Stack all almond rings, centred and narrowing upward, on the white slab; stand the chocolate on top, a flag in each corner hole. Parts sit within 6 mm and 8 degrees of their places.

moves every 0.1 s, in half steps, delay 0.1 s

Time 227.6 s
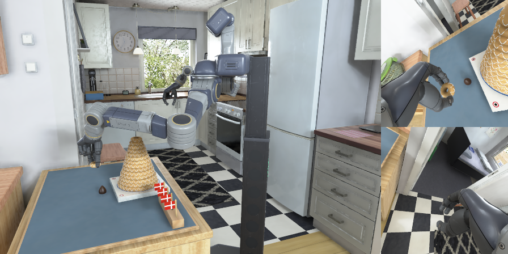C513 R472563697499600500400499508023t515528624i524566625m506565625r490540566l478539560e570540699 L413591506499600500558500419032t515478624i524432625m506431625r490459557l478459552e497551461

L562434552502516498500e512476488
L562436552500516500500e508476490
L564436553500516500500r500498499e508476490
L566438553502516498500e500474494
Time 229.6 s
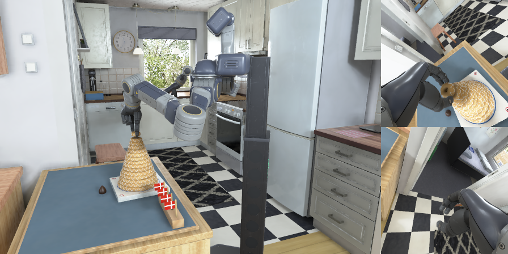C513 R472563697499600500400499508023t515528624i524566625m506565625r490540566l478539560e570540699 L446570534500600500533500406032t515478624i524432625m506431625r490457556l478458551e504544457

L502508500t500490498i500505499m500505498
L502504500t500497500i500502500m500502500
Lt500501500i500499500m500499500
Lt500502500i500498500m500498500
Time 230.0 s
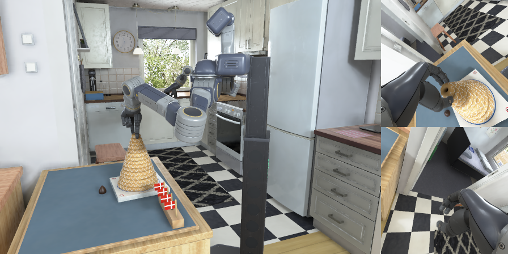C513 R472563697499600500400499508023t515528624i524566625m506565625r490540566l478539560e570540699 L446572534500600500533500406033t515479625i524431626m506431625r490457556l478458551e504545457

Lt500503500i500496500m500496500
Lt500504500i500495500m500496500
Lt500505500i500492500m500493500r500502504l500502504
Lr500501503l500501503
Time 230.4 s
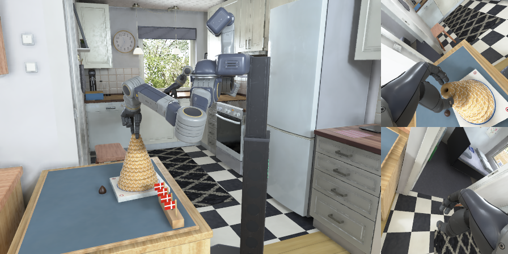C513 R472563697499600500400499508023t515528624i524566625m506565625r490540566l478539560e570540699 L446572534500600500533500406040t515482625i524427626m506427625r490457556l478458551e504545457

Lr500502506l501502506
Ll500500503
Lt501500500r500500504l500500503
Lr500500502l500500502
